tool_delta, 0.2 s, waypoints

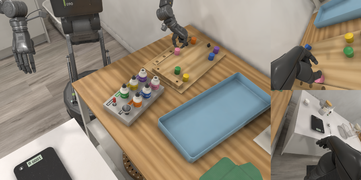R -446 764 801, 0 100 0, 22 0 -98, 96, tips 15 -12 123, 21 106 124, 4 106 125, -13 107 122, -28 104 102. L 261 966 1146, 1 100 -1, -96 1 27, 10, tips 15 -29 124, 15 -65 125, 6 -44 74, -10 -40 66, -21 -39 59. Base. Camera 1081, 0 77 64, 100 0 0

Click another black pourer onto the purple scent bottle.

R500500500500500500500 L441484512499499486501t500500500i500500500m500500500r500500500l500500500 B500500500
